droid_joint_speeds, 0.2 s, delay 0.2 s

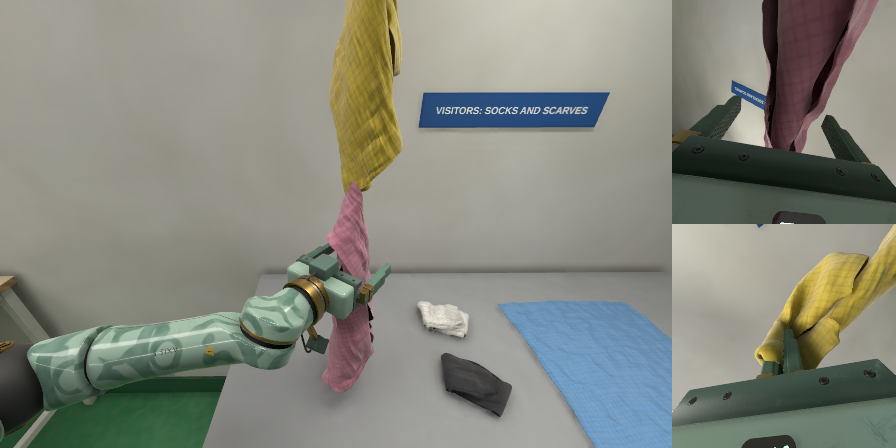R joints 145 16 -92 70 -127 85 142, 572 -63 939, 93 10 -34, -36 36 -86, 2. L joints 68 29 -81 115 4 -57 93, 541 -36 510, 81 -58 -8, 58 82 -1, 108. Torso joints 389. Base. Head 0 30. Camera 140 0 815, 87 0 -50, 0 -100 0

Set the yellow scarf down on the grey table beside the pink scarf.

[0.00, 0.00, 0.00, 0.00, 0.00, 0.00, 0.00, 0.95, 0.02, -0.10, 0.01, -0.23, -0.05, 0.16, -0.04, 0.02, 0.000, 0.000, 0.000, 0.00, 0.00, 0.00]
